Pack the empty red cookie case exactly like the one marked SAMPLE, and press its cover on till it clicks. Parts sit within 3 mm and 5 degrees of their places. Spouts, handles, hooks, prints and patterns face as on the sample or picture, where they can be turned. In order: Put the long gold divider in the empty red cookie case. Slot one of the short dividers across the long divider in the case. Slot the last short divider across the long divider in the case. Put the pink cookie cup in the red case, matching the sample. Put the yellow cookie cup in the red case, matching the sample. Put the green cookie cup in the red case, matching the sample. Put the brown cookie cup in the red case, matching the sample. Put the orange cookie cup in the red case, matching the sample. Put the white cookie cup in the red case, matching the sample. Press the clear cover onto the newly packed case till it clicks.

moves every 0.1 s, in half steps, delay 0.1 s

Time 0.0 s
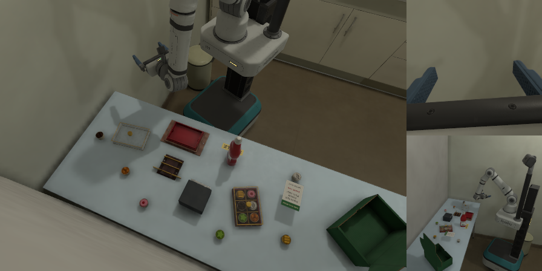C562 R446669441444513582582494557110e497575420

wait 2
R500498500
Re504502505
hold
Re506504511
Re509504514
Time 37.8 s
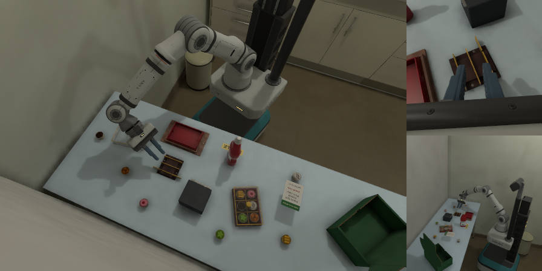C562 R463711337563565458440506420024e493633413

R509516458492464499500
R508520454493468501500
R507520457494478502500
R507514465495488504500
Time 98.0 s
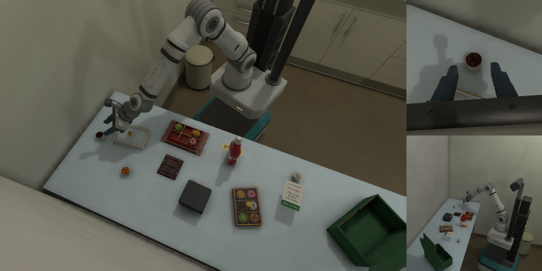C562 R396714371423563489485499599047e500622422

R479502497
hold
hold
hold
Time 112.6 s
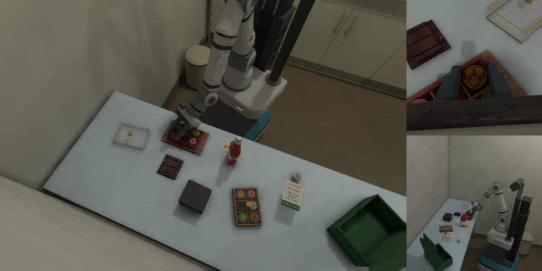C562 R472721368437563454441500581048e534603433

R518440487
R532434475
R541432467502498499500
R545436464
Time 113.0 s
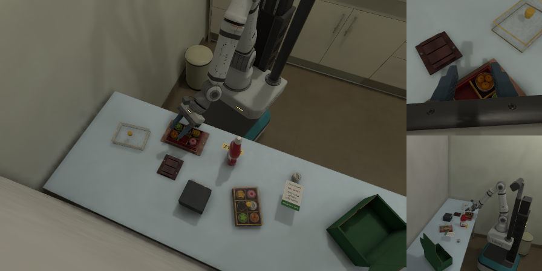C562 R478708364437563454440499580048e543599443

R547440462500496500500
R547440462500496500500
R548436461500494497500
R553432457500494497500
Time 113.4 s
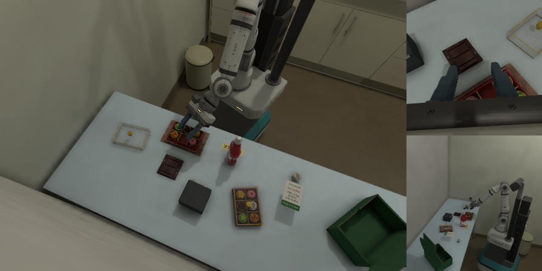C562 R488695355439563452438500578048e548598450

R561428455500494500500
R569428451500494500500
R577434449502492499500
R584444451502492499500
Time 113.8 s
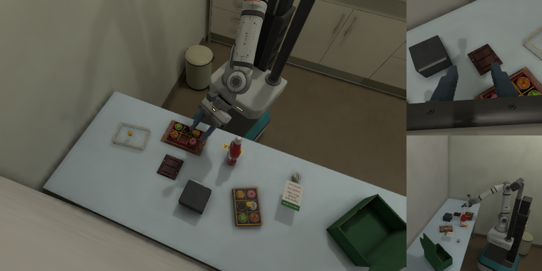C562 R502680345442564450434499575048e551597454

R593456451502492499500
R600464453499492498500
R604478455499492498500
R607488458500492500500
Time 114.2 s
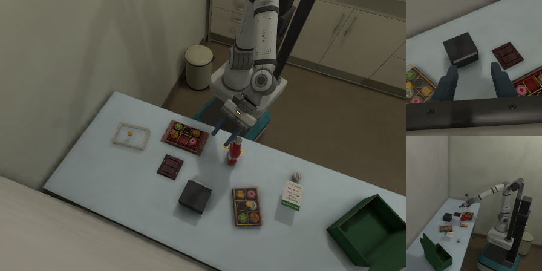C562 R522672335445564447430500572048e553598452

R608498460502492499500
R609506464502492499500
R610514468499492498500
R610522471499494498500
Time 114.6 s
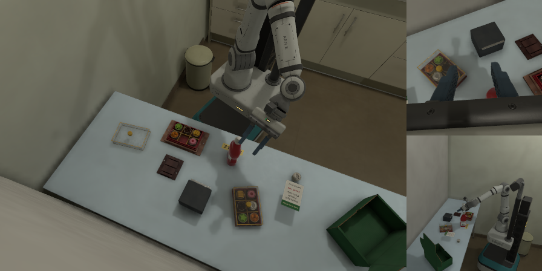C562 R545673327448564444427499568048e557599444

R607536476502494499500
R602546480502492499500
R599556486499492498500
R594566493499492498500
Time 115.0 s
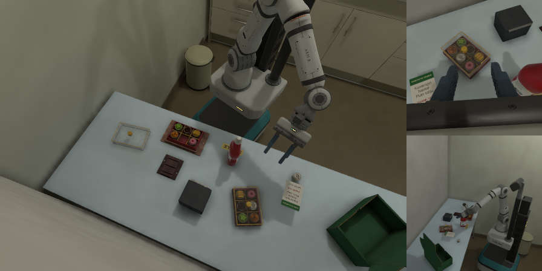C562 R567682323451565442424500564048e565602434

R590574497502492499500
R584578499502492499500
R582580500502492499500
R582580500502494499500
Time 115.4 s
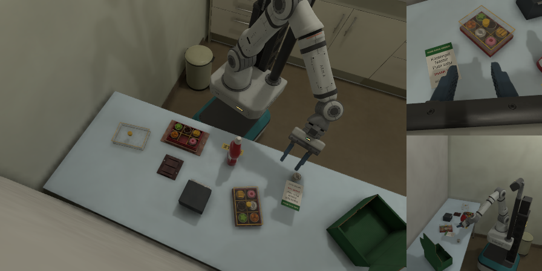C562 R586698322454565440420500560048e575607424

R579576500500496500500
R572570501500496500500
R555552503
R538534501
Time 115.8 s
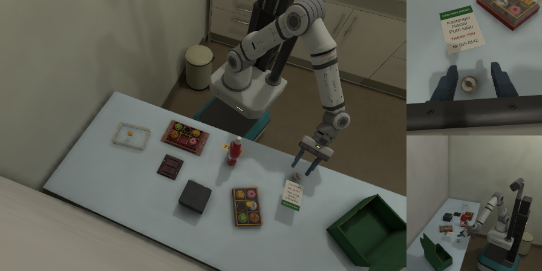C562 R600713322455565439419499558048e585614417

R518516500
hold
hold
hold
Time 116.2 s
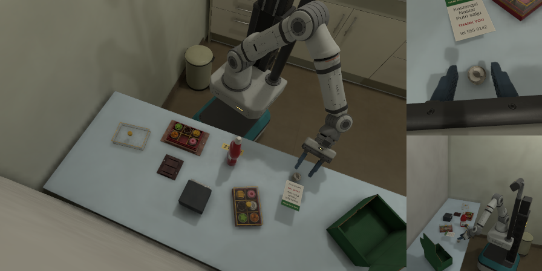C562 R603715322456565439419499558048e587615415

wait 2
R495510494500500500497
R490520488499500498496
R487534485
R488540489500500500497
